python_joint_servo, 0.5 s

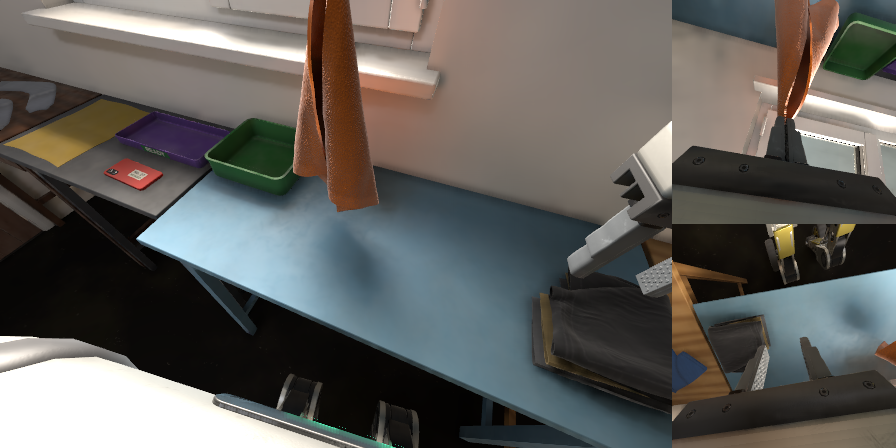R joints 120 60 -92 135 -62 96 -98, 277 -195 1032, 0 0 -100, 9 100 0, 44. L joints 126 41 -79 111 89 -90 64, 444 111 1222, 69 -14 -71, 17 99 -3, 2. Torso joints 366. Base. Head 14 52. Camera 113 18 1232, 60 15 -78, 25 -97 0
right.servo_j([2.097, 1.044, -1.607, 2.364, -1.086, 1.671, -1.712])
right.gripper.move(0.044)
left.servo_j([2.197, 0.708, -1.378, 1.937, 1.556, -1.574, 1.118])
left.gripper.move(0.002)
torso.move(0.366)
base.move(0.000, 0.000, 0.000)
head.move(0.248, 0.900)

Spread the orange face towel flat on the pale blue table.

left.servo_j([2.221, 0.630, -1.422, 1.908, 1.494, -1.635, 1.247])
left.gripper.move(0.003)
